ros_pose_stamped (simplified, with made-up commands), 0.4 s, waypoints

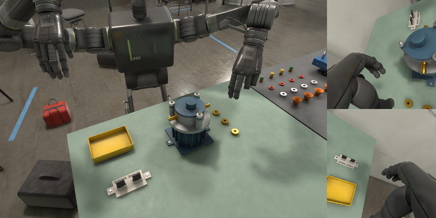R 435 -248 1130, 0 0 -100, 100 0 0, 96, tips 15 -12 123, 21 106 124, 4 106 125, -13 107 122, -28 104 102. L 520 260 1012, 0 0 -100, -80 60 0, 53, tips 15 -13 125, 24 -81 126, 6 -80 126, -10 -40 66, -21 -39 59. Base. Camera 1037 -51 1417, -76 10 -65, 17 98 -5
right_pose: {position: {x: 0.4348, y: -0.2483, z: 1.1301}, orientation: {x: -0.707, y: -0.707, z: 0.001, w: 0.000}}
right_gripper: {position: 0.0960}
right_thumb: {thumb_x: 0.0150, thumb_y: -0.0120, thumb_z: 0.1231}
right_index: {index_x: 0.0211, index_y: 0.1056, index_z: 0.1242}
right_middle: {middle_x: 0.0040, middle_y: 0.1063, middle_z: 0.1253}
right_ring: {ring_x: -0.0125, ring_y: 0.1067, ring_z: 0.1216}
right_little: {little_x: -0.0281, little_y: 0.1044, little_z: 0.1022}
left_pose: {position: {x: 0.5204, y: 0.2597, z: 1.0116}, orientation: {x: -0.444, y: 0.896, z: -0.001, w: 0.002}}
left_gripper: {position: 0.0526}
left_thumb: {thumb_x: 0.0150, thumb_y: -0.0127, thumb_z: 0.1247}
left_index: {index_x: 0.0238, index_y: -0.0805, index_z: 0.1257}
left_middle: {middle_x: 0.0061, middle_y: -0.0802, middle_z: 0.1256}
left_ring: {ring_x: -0.0096, ring_y: -0.0400, ring_z: 0.0656}
left_little: {little_x: -0.0215, little_y: -0.0392, little_z: 0.0595}
base: {forward: 0.0000, left: 0.0000, turn_left: 0.000}

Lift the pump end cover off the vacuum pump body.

right_pose: {position: {x: 0.4350, y: -0.2496, z: 1.1293}, orientation: {x: -0.707, y: -0.707, z: 0.001, w: 0.000}}
right_thumb: {thumb_x: 0.0149, thumb_y: -0.0120, thumb_z: 0.1231}
left_pose: {position: {x: 0.5093, y: 0.1238, z: 1.0048}, orientation: {x: -0.403, y: 0.915, z: -0.002, w: 0.003}}
left_gripper: {position: 0.0483}
left_thumb: {thumb_x: 0.0150, thumb_y: -0.0144, thumb_z: 0.1242}
left_index: {index_x: 0.0238, index_y: -0.0787, index_z: 0.1251}
left_middle: {middle_x: 0.0061, middle_y: -0.0787, middle_z: 0.1251}
left_ring: {ring_x: -0.0096, ring_y: -0.0401, ring_z: 0.0656}
left_little: {little_x: -0.0212, little_y: -0.0385, little_z: 0.0587}
